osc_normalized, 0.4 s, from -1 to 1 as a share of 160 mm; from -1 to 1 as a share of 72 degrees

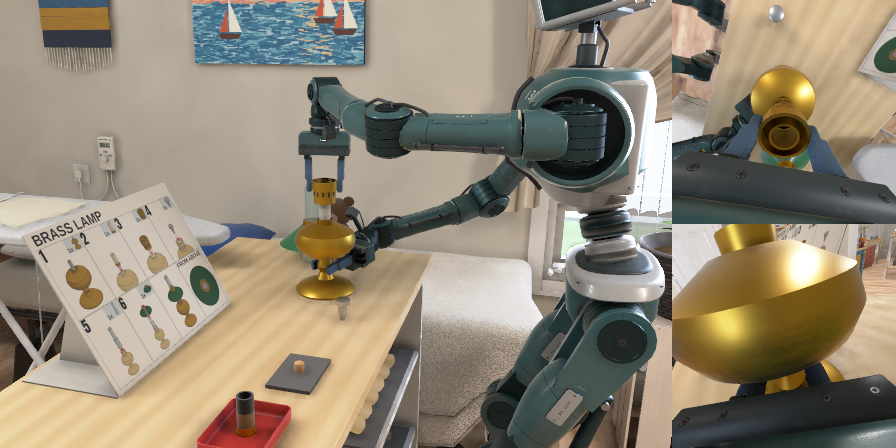R 556 9 58, 45 87 -17, 89 -46 0, 38. L 554 3 247, 1 0 -100, 98 20 1, 57. Base. Camera 117 1373 566, 28 -92 -27, -96 -29 0

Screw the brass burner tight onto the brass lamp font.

[0.000, 0.000, 0.000, 0.000, 0.000, 0.000, 0.48, 0.000, -0.002, -0.059, 0.000, 0.000, 0.000, 0.14, 0.000, 0.000, 0.000]
